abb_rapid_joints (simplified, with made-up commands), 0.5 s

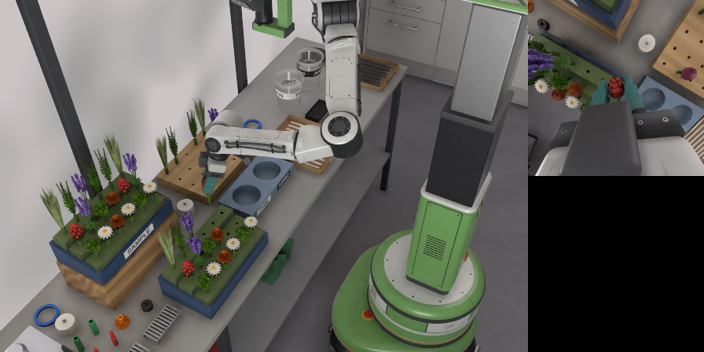R joints -125 68 104 107 -55 -66 -29, 542 401 974, 26 23 -94, 65 -76 0, 31. Torso joints 591. Base. Camera -285 1319 2192, 40 -59 -70, -85 -52 -5
MoveAbsJ [-125.4,68.5,104.2,107.1,-55.4,-65.6,-28.8], v10, fine, tool0;
g_MoveTo 31.1;
Set_torso [590.8];
Set_base [0.0,0.0,0.0];

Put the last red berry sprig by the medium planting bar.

MoveAbsJ [-135.1,67.1,105.4,103.9,-53.2,-64.5,-32.1], v200, fine, tool0;
g_MoveTo 29.2;
Set_torso [591.6];
Set_base [-0.1,0.1,0.0];
